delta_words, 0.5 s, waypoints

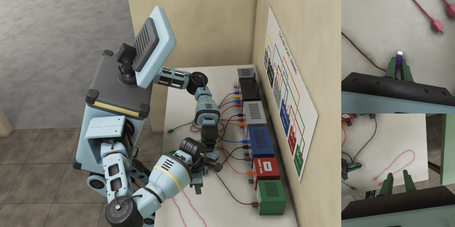R 10 1021 749, 5 100 -2, -6 -1 -100, 28. L 46 1246 1010, -17 94 -30, -85 1 52, 14. Base. Camera 2042, -6 65 76, 100 9 0

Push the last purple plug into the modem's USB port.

L right 2 up 30 away 2 ccw 4 close 14 B500500500
